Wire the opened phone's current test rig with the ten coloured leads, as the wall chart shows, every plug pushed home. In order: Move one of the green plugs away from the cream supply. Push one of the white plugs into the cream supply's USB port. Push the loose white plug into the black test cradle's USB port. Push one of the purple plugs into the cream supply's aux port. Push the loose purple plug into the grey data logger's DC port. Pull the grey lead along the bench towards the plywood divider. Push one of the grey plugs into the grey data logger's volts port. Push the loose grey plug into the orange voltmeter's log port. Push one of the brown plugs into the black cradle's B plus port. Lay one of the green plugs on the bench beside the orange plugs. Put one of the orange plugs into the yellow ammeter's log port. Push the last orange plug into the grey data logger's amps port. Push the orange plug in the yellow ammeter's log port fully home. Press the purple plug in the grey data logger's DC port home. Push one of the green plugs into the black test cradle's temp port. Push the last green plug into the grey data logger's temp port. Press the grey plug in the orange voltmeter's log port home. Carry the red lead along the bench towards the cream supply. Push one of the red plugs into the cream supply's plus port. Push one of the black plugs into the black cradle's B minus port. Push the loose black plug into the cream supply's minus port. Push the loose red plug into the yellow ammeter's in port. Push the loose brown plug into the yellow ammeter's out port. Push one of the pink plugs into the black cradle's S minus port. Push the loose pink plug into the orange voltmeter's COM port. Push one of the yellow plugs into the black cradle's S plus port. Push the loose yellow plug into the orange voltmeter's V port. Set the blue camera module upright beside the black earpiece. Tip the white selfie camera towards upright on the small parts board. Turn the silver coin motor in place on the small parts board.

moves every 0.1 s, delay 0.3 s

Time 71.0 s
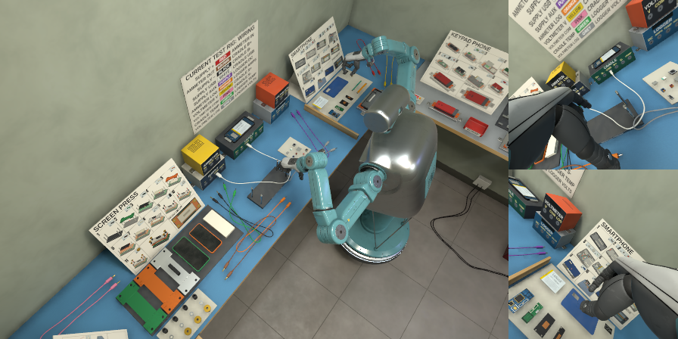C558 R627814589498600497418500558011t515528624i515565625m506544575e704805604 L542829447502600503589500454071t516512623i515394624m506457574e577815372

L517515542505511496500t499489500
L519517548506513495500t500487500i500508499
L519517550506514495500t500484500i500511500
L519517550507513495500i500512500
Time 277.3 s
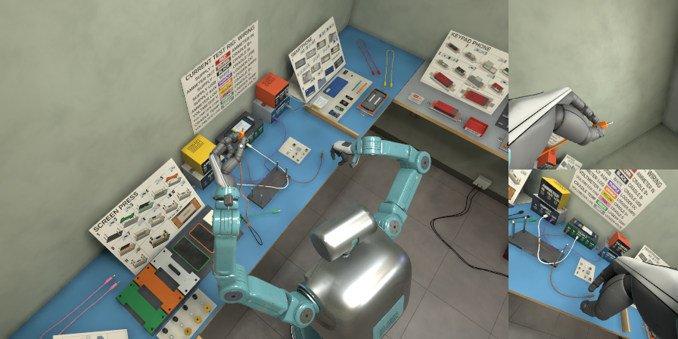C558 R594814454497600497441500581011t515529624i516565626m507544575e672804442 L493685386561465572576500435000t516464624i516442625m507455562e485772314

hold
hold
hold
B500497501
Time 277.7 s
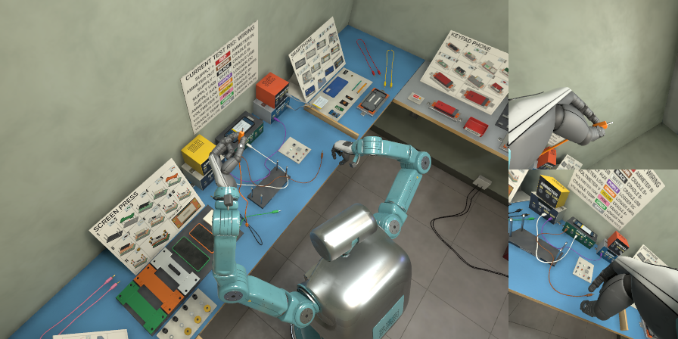C558 R594814454497600498442500581011t515529624i516565626m507544575e672804442 L493685386561465572576500435000t516464624i516442625m507455562e485772314

B501490502
B502483503
B502475504
B502468505
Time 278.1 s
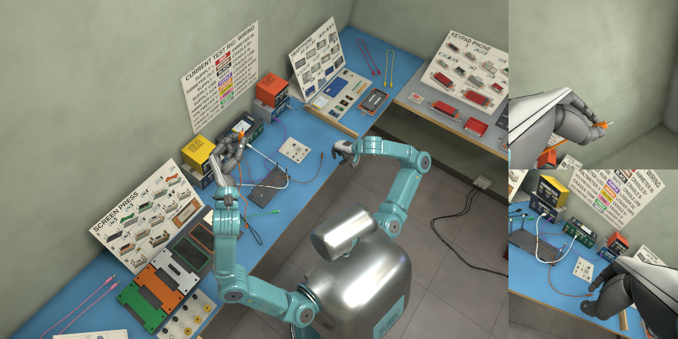C558 R595813454497600498442500581011t515529624i516565626m507544575e673804444 L494685386560465572576500436000t516464624i516442625m507455562e487772315

B503462506
B503457506
B504451507
Lt499493498i501509497 B504446509
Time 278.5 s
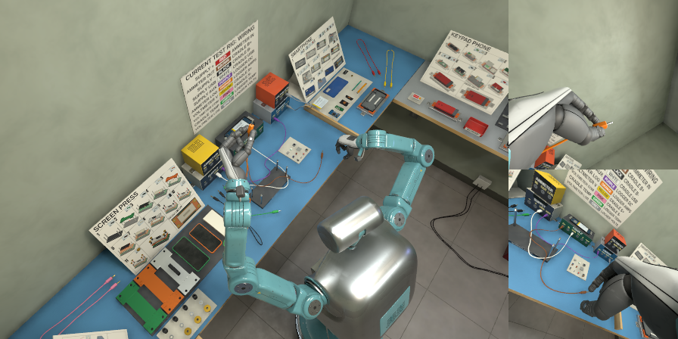C558 R604814465497600498440500580011t515529624i516565626m507544575e680804454 L504685395559465573578500437000t516464624i516442625m507455562e496772322

B505442510
B505438510
B505434510
B505432511
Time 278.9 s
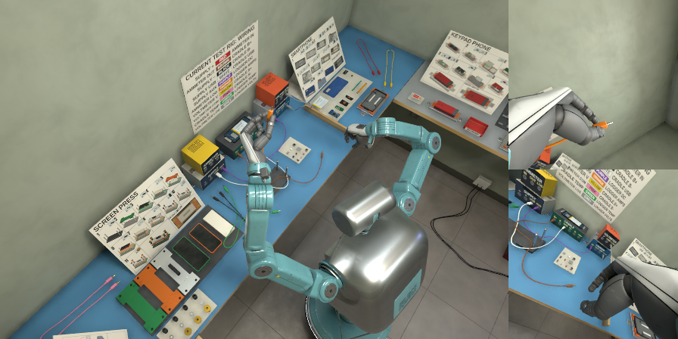C558 R617814482497600498438500579011t515529624i516565626m507544575e693804472 L519685410557465574579500439000t515464624i516443625m507455562e512772336

B506430511
Lt501492498 B506429511
B506429511
B506429512
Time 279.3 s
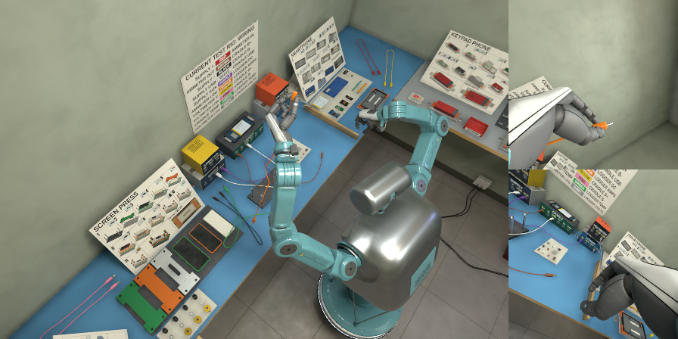C558 R631814501497600498436500577011t515529624i516565626m507544575e709804496 L536685425555465576581500441000t515464624i516443625m507455562e533772354

B506430512
B506432511
B505434510
B505437510
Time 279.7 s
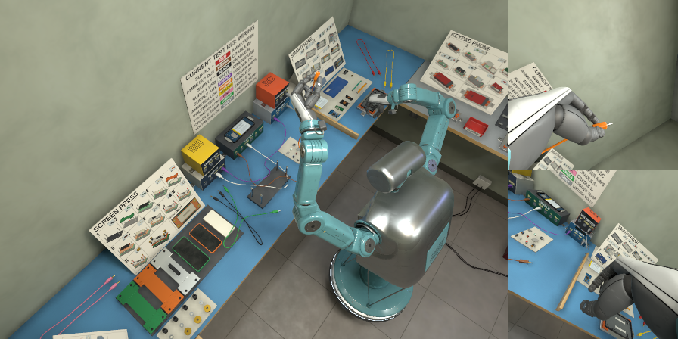C558 R647814524497600498433500574011t515529624i516565626m507544575e725804521 L554685445552465578583500444000t515464625i516443625m507455562e554772373

B504442509
B504446508
B504451508
B504456507
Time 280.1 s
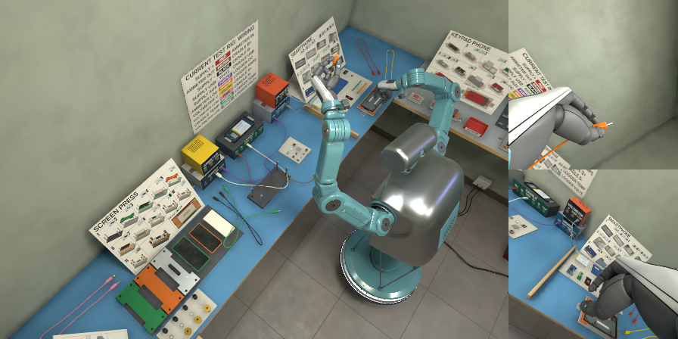C558 R662814547497600497431500572011t515529624i516565626m507544575e738804544 L572685465550466580585500447000t515464625i516443625m507455562e572772391

B503462506
B502469505
B502475504
B501482503
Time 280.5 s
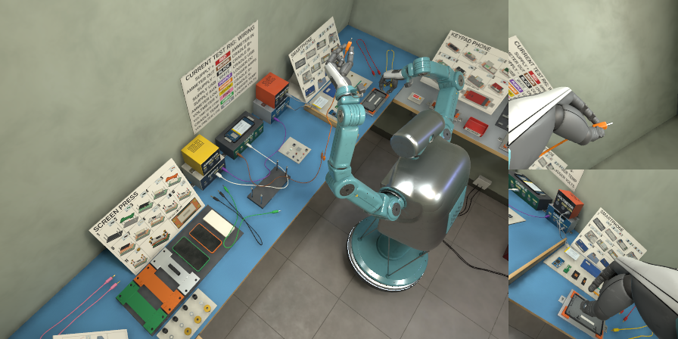C558 R669814559497600497429500571011t515529624i516565626m507544575e747804561 L581685476548466581586500449000t515464625i516443625m507455562e584772404

B501489502
B501495501
B505492500
B513480500
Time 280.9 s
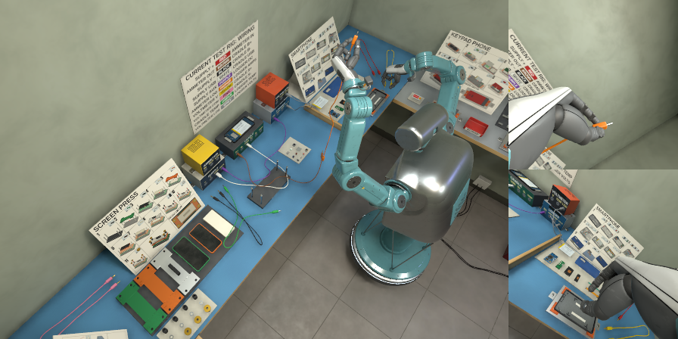C558 R673814566497600497429500570011t515529624i516565626m507544575e751804568 L585685482548466581586500449000t515464625i516443625m507455562e589772409

B521467500
Lt502492497 B527457500
B529453500
B529453500
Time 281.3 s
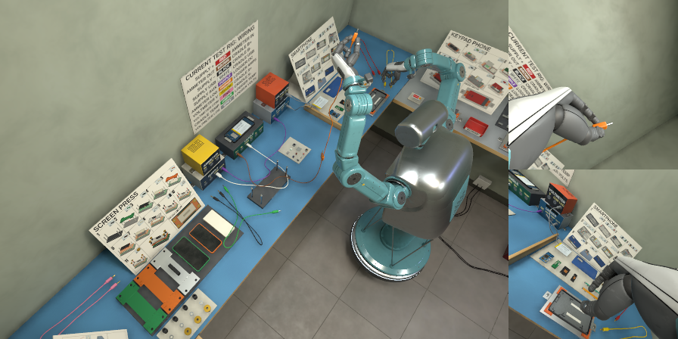C558 R674814574498600498429500570011t515529624i516565626m507544575e752804577 L586685490547465581586500449000t515464625i516443625m507455562e591772418

B525459500
B519469500
B511482500
hold
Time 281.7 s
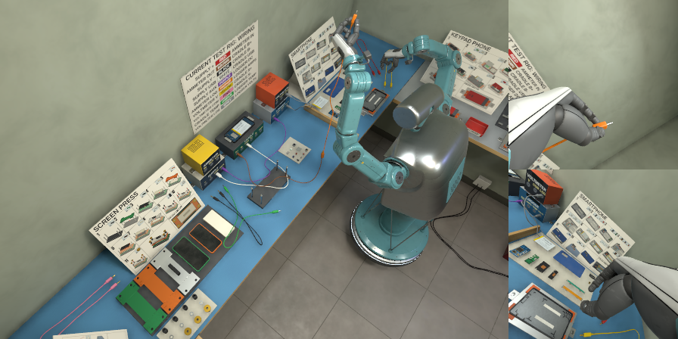C558 R678814598498600497429500570011t515529624i516565626m507544575e756804600 L590685514548466581586500449000t516464624i516443625m507455562e594772442

hold
hold
hold
hold
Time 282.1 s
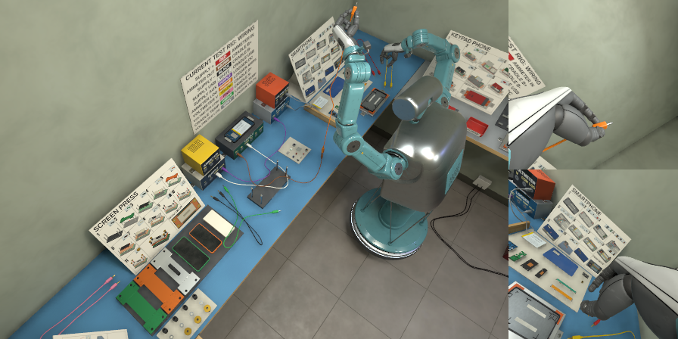C558 R679814603497600497429500570011t515529624i516565626m507544575e757804605 L591685519547465581586500449000t516464624i516443625m507455562e595772447

hold
hold
hold
hold
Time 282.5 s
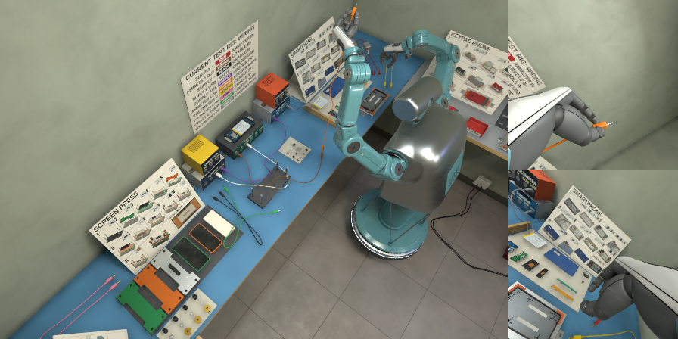C558 R679814603498600498429500570011t515529624i516565626m507544575e757804605 L591685519547465581586500449000t516464624i516443625m507455562e595772447

hold
hold
hold
hold
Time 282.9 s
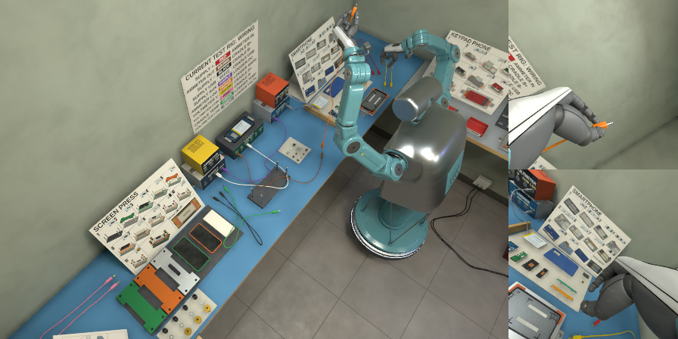C558 R679814603498600498429500570011t515529624i516565626m507544575e757804605 L591685519547465581586500449000t516464624i516443625m507455562e595772447

hold
hold
hold
hold
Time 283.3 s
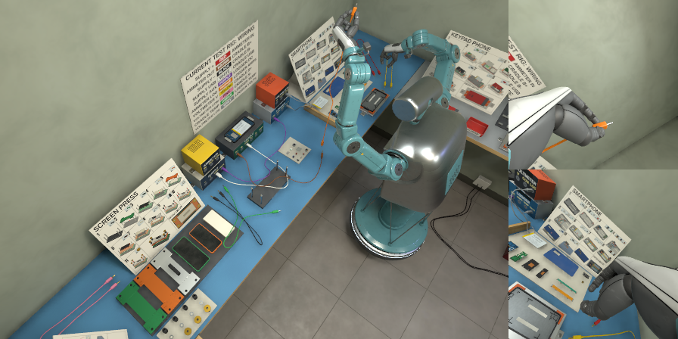C558 R679814603498600498429500570011t515529624i516565626m507544575e757804605 L591685519547465581586500449000t516464624i516443625m507455562e595772447

hold
hold
hold
hold
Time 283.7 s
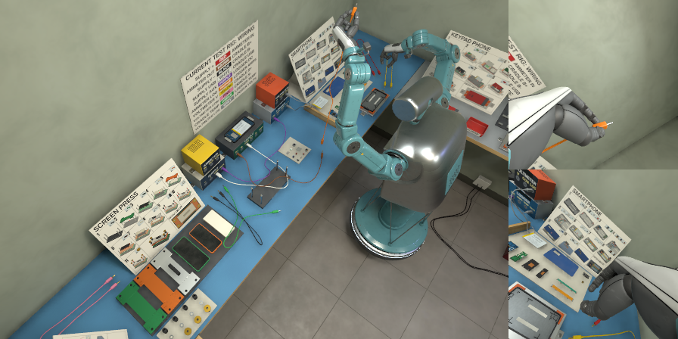C558 R679814603498600498429500570011t515529624i516565626m507544575e757804605 L591685519547465581586500449000t516464624i516443625m507455562e595772447

hold
hold
hold
hold
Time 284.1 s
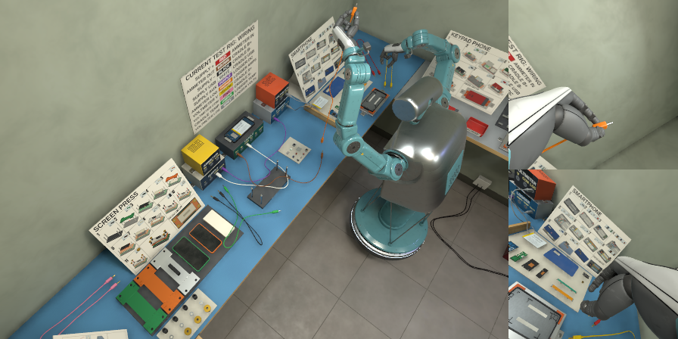C558 R679814603498600498429500570011t515529624i516565626m507544575e757804605 L591685519547465581586500449000t516464624i516443625m507455562e595772447

hold
hold
hold
hold
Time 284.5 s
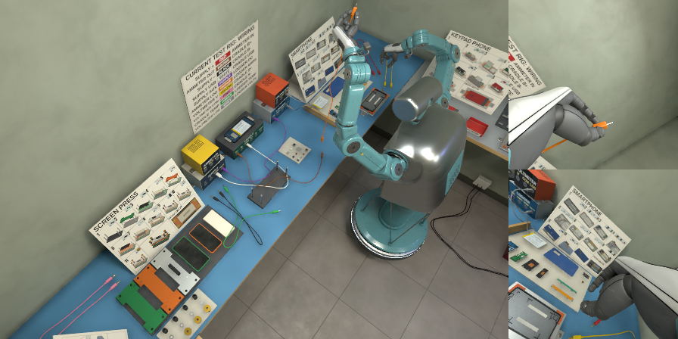C558 R679814603498600498429500570011t515529624i516565626m507544575e757804605 L591685519547465581586500449000t516464624i516443625m507455562e595772447

hold
hold
hold
hold
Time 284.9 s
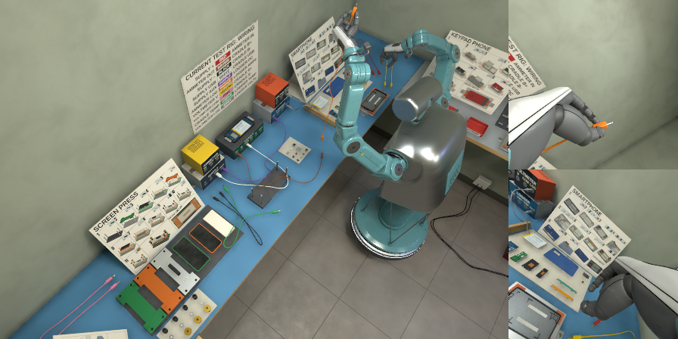C558 R679814603498600498429500570011t515529624i516565626m507544575e757804605 L591685519547465581586500449000t516464624i516443625m507455562e595772447

Lt500493498
hold
hold
hold
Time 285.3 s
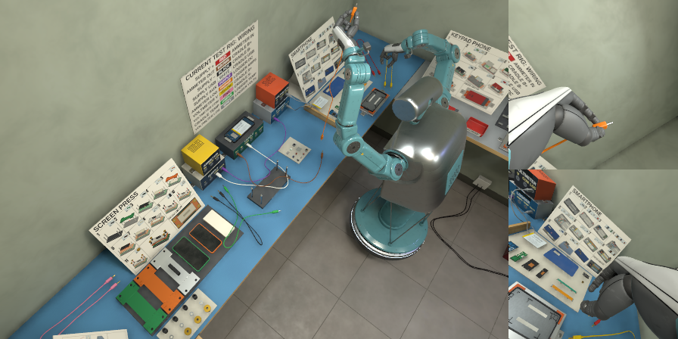C558 R679814603498600498429500570011t515529624i516565626m507544575e757804605 L591685519547465581586500449000t516464624i516443625m507455562e595772447

hold
hold
hold
hold
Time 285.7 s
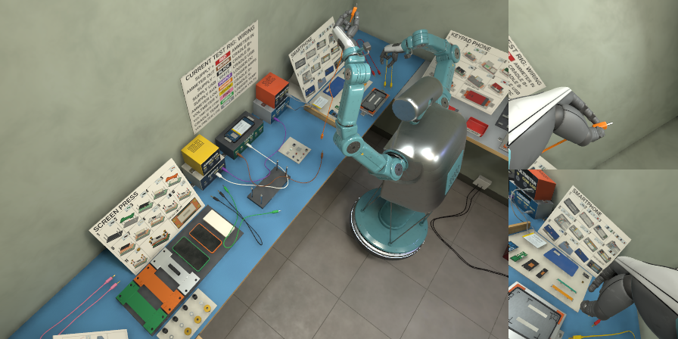C558 R679814603498600498429500570011t515529624i516565626m507544575e757804605 L591685519547465581586500449000t516464624i516443625m507455562e595772447

hold
hold
hold
hold
